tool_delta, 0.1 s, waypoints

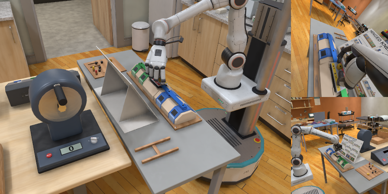R 92 732 1151, 1 100 -3, -19 -3 -98, 12, tips 12 42 154, 37 88 156, 9 62 100, -14 58 89, -31 57 79. Base. Camera 825, 1 59 81, 100 -2 0

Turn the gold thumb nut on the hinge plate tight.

R500500499500500500494t495505500i505496500m500500500r500500500l501500499 B500499500
